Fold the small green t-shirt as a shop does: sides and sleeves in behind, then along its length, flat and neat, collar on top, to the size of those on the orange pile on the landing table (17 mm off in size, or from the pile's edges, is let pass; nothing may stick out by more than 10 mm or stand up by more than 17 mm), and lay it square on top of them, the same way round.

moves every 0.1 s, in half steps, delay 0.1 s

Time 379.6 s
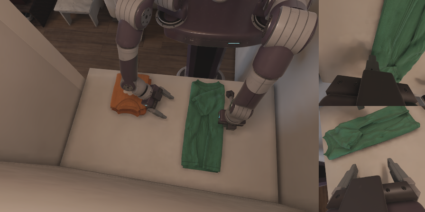C570 R493716321563574477467499406090e472612360 L555718302500600504401500513000e566596324

L505492488
hold
hold
hold
R503498503500498503497 L502500507500506500518
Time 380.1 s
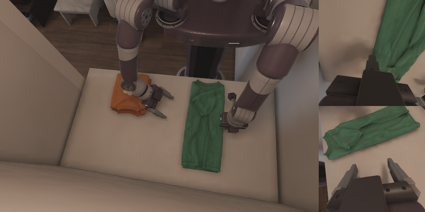C570 R493716321563574477467499406090e472612361 L556715299501600503401500513000e567595324

R505496504501498506496 L503498513500512500500
R503492505502498507496 L504496517500516500500
R505492507504498508500 L505496519499518502500
R506492508504498511496 L505494522499520502500
R508492509504498511500 L505494525500522500500
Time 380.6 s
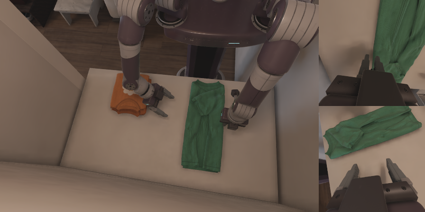C570 R494714322559578480468499405079e475608361 L557714303500600503403500525018e567593325

R508492509504498511496 L505496525500524500500
R510492510503498513500 L505496525499526502500
R511492512504496514496 L506496528499528502500
R513492513504496514500 L506496531497530500500
R514494514504498514496 L506498531498530499500
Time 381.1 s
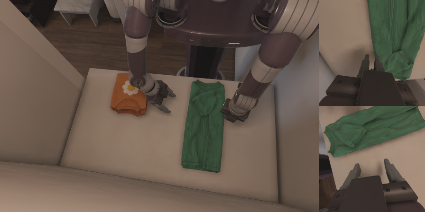C570 R496712324549585484471499404071e480602363 L558713309500600501412500548018e567590327

R514496517506498515500 L503498531500530500500
R514498517506496515496 L505500532499532502500
R516498515506496515500 L505500532499532502500
R517500517506496515496 L503500534500532500500
R518502520504496514500 L503502534500532500500
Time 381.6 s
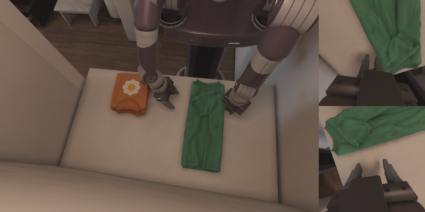C570 R500711328537592490473500404059e486596364 L559712317500600500430500571018e566587330

R518502520501494514496 L503502534500532500500
R519504521501494514500 L502504535500534500500
R521504522504494514496 L501506534500534500500
R522506523504496514500 L501506534500532500500
R524508525503496513496 L499508533500530500500
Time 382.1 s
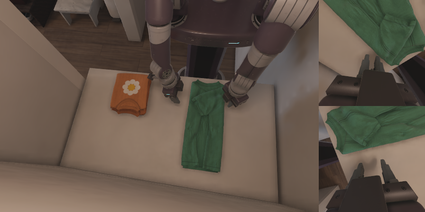C570 R505711334525597494478500402051e493592365 L560712326500600500455500589018e564586332

R523510526503494513500 L501510534500530500500
R523510526503494513496 L499510533500530500500
R524512525503496513500 L499508530500530500500
R524512525501496511496 L499510530500528500500
R523512526501496511500 L497510529500526500500
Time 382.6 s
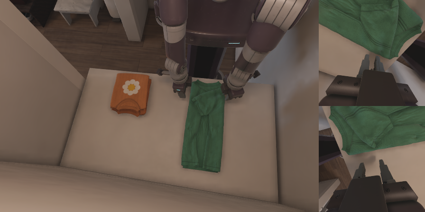C570 R511714340513599497483499402039e501591363 L560714335500600500482500598018e560588334

R521512525502496510496 L496510527500526500500
R519514524502496510500 L497510526500524500500
R519514521504496508496 L498510522500520500500
R520512519502496507500 L498510519500518500500
R516510518501498506496 L498510519500516500500
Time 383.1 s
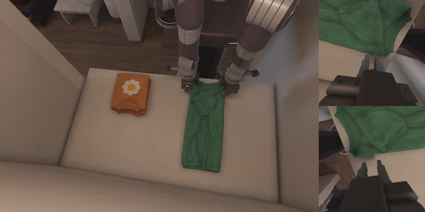C570 R516717346504600499486500401031e510591359 L559717341500600500504500600018e556590335

R513512519501498506500 L498512519500514500500
R514522521502498504496 L498520522500508500500
R514532521 L498532524
R509536515500500500496 L499536517
R503534505 L499534507
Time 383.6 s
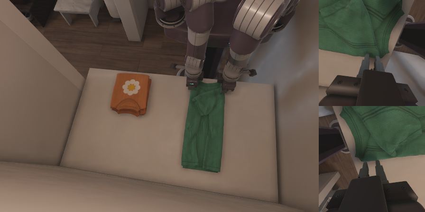C570 R520722352499600500488500401019e517595359 L558722347501600500512500599018e550596335

R500532500 L500530503
R500530500 L502528501
R500524500498500499497 L500522500
R502516501498500499496 L500516500
R500510503 L502510501
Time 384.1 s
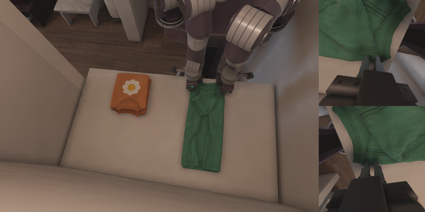C570 R520730352500600500488500401015e517603360 L558729347500600500512500599018e548604333

hold
R499506502
L500504500
R499494502502500501503 L500492500
R500480500 L500480500
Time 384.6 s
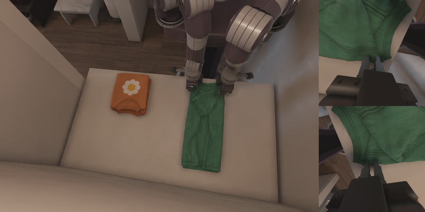C570 R520729352500600499488499401015e516604361 L558729347500600500512500599018e548605333

R499470489 L499470489
R496464473500500500497 L497468472
R493474455 L496478455
R490492446 L493494445
R491514454 L495512452
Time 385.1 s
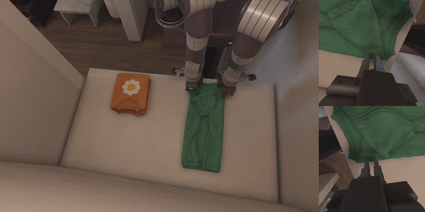C570 R519722345500600500488500401015e516596355 L557722340500600500512500599018e553596333

R494528469 L498526470
R497532487 L497530487
R500530497 L498528499
R500524500500500500503 L500522503
R502518501 L500516500
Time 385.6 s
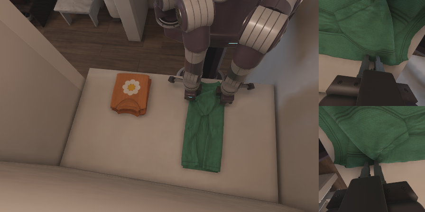C570 R518729339500600500488500401017e515602347 L557728334500600500512500599018e554601329

L500510500
L502508501
R499508502500500500500
hold
hold
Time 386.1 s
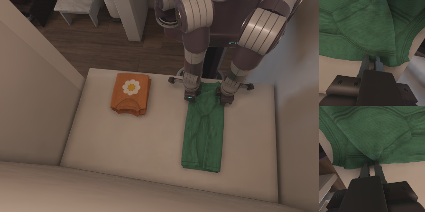C570 R518730339500600500488500401018e515603348 L557729334500600500512501599018e554603329

hold
hold
R502508501
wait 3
R500494503e498496512 L502496501503502500500
R500482500e496482520 L501482498
R499470489500502503497e493474518 L500472487
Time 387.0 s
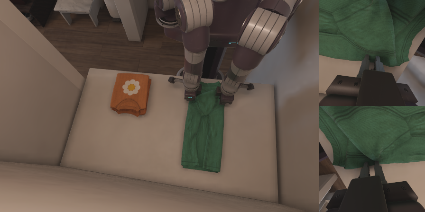C570 R518729339501600500488500401018e515603349 L557728334500600500513500599018e554602329

R496464473 L499466473
R496474455 L501476454
R495492447 L504494444
R496512455 L502512453
R496526471 L498526470
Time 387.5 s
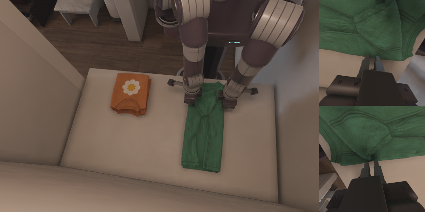C570 R517722330500600500487500401015e513598349 L557722325500600501513499599018e560596328

R499532486500500500503 L497530487
R500532497 L500528497
R499526502 L500522500
R499518502498500499497 L499516502
R500510503498500499491 L499510502
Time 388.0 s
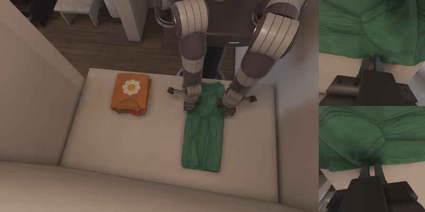C570 R517730326500600501487501401018e512606344 L557729321500600501513499599018e559603324

R500508503500500500505
R500508503502500501508 Le503506513
R500506503 L500504503
R499494504 L502494501
R499482502 L501482498
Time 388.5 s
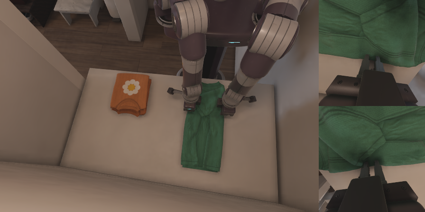C570 R517730326500600500487500401018e512606344 L557729321500600501513499599018e560603325

R499468489 L497470487
R496462473 L496464473
R493474455 L494476457500500500500
R492492447 L493494445
R494512454 L494512454
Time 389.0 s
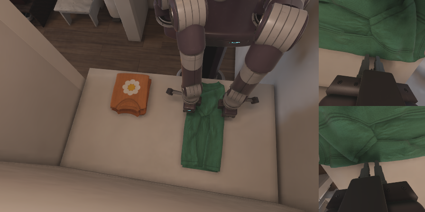C570 R516722319500600501487501401017e510601344 L556722314500600500513500599018e562597325

R496526471 L497526472
R497532487 L499530489
R500532497 L500528497
R499526502 L500524500
R500518503 L500518503
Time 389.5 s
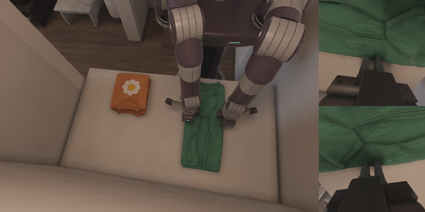C570 R515728313500600501487501401017e510607340 L555728308500600501513499599018e562603322

hold
R500508503
L502506501
R500504503 L502504501
R500494503 L502494501
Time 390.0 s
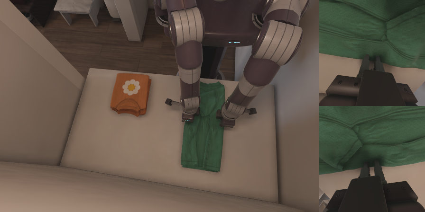C570 R515730313500600500487500401017e510609340 L555729308500600500513500599018e562605322

R500482500 L500480500
R499468489 L499468489
R497462475 L497466475
R494474457 L494478457
R490492446 L493492445
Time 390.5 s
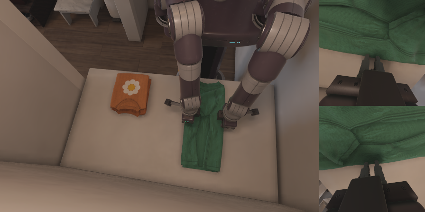C570 R514723309500600500487500401017e509604341 L554723304500600500513500599018e563600323

R491512454 L494512454
R496526471 L496526471
R499532489 L499530489
R500532497497500500500 L501528498
R500526500 L502522501
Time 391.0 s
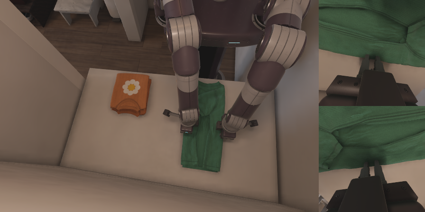C570 R513727300500600501487501401017e508610336 L553727295500600501513499599018e564606320

R500518503 L500516503
L499510502
hold
hold
R500506503 L500504503
R500494503 L500494503
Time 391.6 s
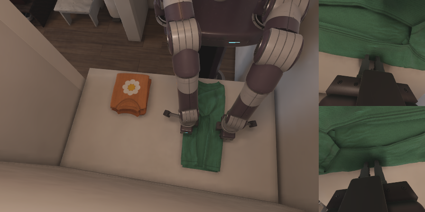C570 R513730300500600500487500401017e508613335 L553729295500600500513500599018e564608319

R500482500 L500480500
R499468489 L499468489
R496462476 L497466475
R493474458 L494476457
R492492447 L493492445
